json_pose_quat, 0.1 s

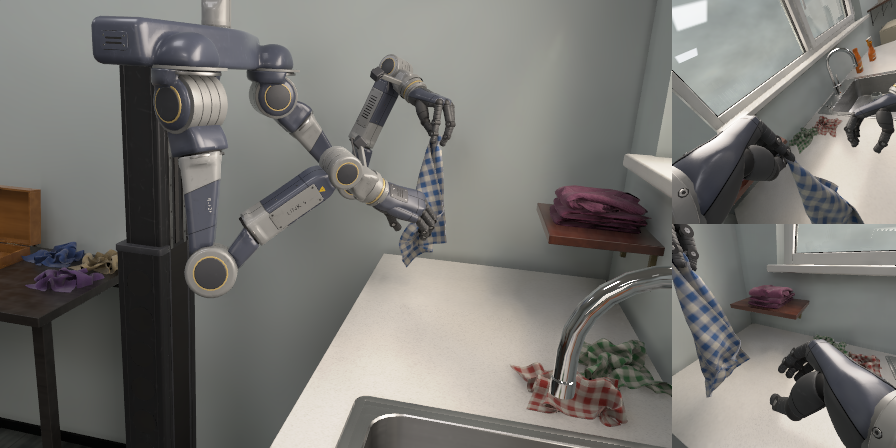R 460 27 1128, 4 63 -78, 98 12 15, 33, tips 15 23 124, 21 71 125, 4 71 125, -13 72 122, -28 74 109. L 484 208 1293, 21 -32 -92, -79 50 -35, 0, tips 8 -50 121, 22 -46 124, 0 -55 129, -13 -47 122, -27 -49 109. Base. Camera 596 -1188 1442, -23 94 -25, 97 25 5
{"right": {"position": [0.460, 0.027, 1.128], "rotation": [0.197, -0.607, -0.721, -0.269], "gripper": 0.033, "thumb": [0.015, 0.023, 0.124], "index": [0.021, 0.071, 0.125], "middle": [0.004, 0.071, 0.125], "ring": [-0.013, 0.072, 0.122], "little": [-0.028, 0.074, 0.109]}, "left": {"position": [0.484, 0.208, 1.293], "rotation": [0.016, -0.460, 0.866, -0.196], "gripper": 0.000, "thumb": [0.008, -0.050, 0.121], "index": [0.022, -0.046, 0.124], "middle": [0.000, -0.055, 0.129], "ring": [-0.013, -0.047, 0.122], "little": [-0.027, -0.049, 0.109]}, "base": [0.000, 0.000, 0.000]}

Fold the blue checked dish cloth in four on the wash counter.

{"right": {"position": [0.463, 0.031, 1.123], "rotation": [0.214, -0.602, -0.721, -0.268], "gripper": 0.034, "thumb": [0.015, 0.022, 0.124], "index": [0.021, 0.072, 0.125]}, "left": {"position": [0.483, 0.210, 1.293], "rotation": [0.002, -0.411, 0.891, -0.192], "thumb": [0.020, -0.081, 0.102], "index": [0.018, -0.025, 0.113], "middle": [0.005, -0.036, 0.119], "ring": [-0.013, -0.048, 0.122]}}
